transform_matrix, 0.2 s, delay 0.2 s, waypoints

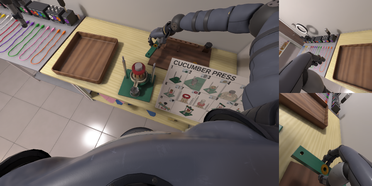R 650 -231 104, 8 -8 -99, 73 69 0, 27, tips 15 26 124, 24 67 125, 6 68 125, -10 43 55, -22 42 51. L 552 269 431, 1 0 -100, -97 -26 -1, 96, tips 15 12 123, 21 -106 124, 4 -106 125, -13 -107 122, -28 -104 102. Base. Head -12 66. Camera 108 -13 655, 40 -8 -91, -21 -98 0
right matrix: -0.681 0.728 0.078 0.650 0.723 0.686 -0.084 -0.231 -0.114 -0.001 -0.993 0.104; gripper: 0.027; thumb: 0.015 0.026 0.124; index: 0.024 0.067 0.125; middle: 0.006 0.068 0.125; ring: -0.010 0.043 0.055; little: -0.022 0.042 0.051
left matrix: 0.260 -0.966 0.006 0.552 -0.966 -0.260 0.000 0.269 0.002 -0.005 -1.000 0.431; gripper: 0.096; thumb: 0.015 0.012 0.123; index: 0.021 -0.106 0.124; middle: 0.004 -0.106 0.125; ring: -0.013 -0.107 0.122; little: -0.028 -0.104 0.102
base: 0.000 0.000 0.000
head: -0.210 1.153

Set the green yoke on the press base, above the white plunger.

right matrix: -0.480 0.876 0.043 0.613 0.871 0.482 -0.092 -0.200 -0.101 -0.006 -0.995 0.137; gripper: 0.013; thumb: 0.016 0.046 0.118; index: 0.022 0.056 0.122; middle: 0.005 0.058 0.121; ring: -0.011 0.044 0.055
left matrix: 0.247 -0.969 0.001 0.551 -0.969 -0.247 0.005 0.269 -0.005 -0.003 -1.000 0.430
head: -0.223 1.143
